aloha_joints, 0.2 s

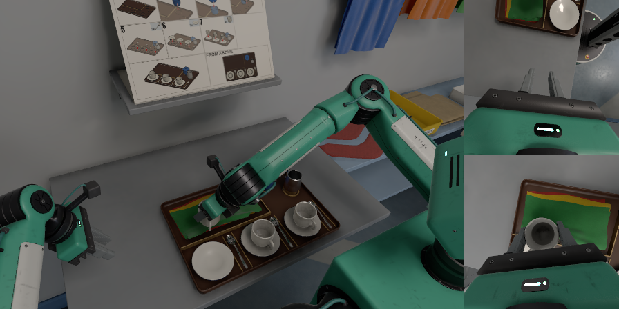R joints 114 -9 -104 98 -99 67 -90, 489 222 98, 46 18 -87, 37 -93 0, 63. L joints 71 90 -55 103 122 -96 -71, 444 487 156, 1 -49 -87, -100 0 -1, 30. Torso joints 477. Base. Camera 0 461 774, 65 -39 -65, -46 -88 8
[1.240, 1.578, -0.968, 1.806, 2.129, -1.678, -1.240, 0.27, 1.996, -0.155, -1.810, 1.703, -1.732, 1.175, -1.574, 0.57, 0.477, 0.000, 0.000, 0.000]

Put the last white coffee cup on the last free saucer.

[1.241, 1.578, -0.968, 1.806, 2.129, -1.678, -1.240, 0.27, 1.995, -0.168, -1.783, 1.751, -1.746, 1.140, -1.640, 0.54, 0.477, 0.000, 0.000, 0.000]
